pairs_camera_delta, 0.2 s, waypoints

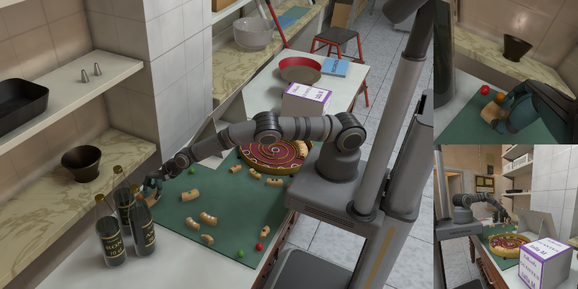R -246 184 1396, -23 92 31, -81 -36 46, 26, tips 13 13 104, 13 66 106, 5 36 62. Base. Camera 1045, 0 -79 -61

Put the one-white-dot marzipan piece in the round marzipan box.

position x=+0 y=+13 z=+10 rotation rx=+0.0 ry=+0.2 rz=+0.1 grip=-3 thumb thumb_x=+0 thumb_y=+3 thumb_z=+0 index index_x=+0 index_y=-3 index_z=+0 middle middle_x=+0 middle_y=+0 middle_z=+0 | base forward=+0 left=+0 turn_left=+0.0
